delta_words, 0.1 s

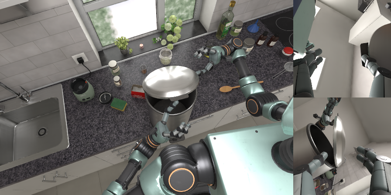R 176 681 507, -83 -15 -53, -9 -91 41, 74, tips 0 -46 145, 12 45 147, -12 45 147. L 64 610 236, 61 -70 39, -18 36 92, 100, tips 0 59 146, 12 -58 147, -12 -58 147. Camera 1088, -8 89 45, 100 9 0

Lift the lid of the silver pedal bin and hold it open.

R left 10 down 1 near 7 close 10t500508500i500492500m500492500 L right 0 tipaway 0 close 7t500496500i500506500m500504500
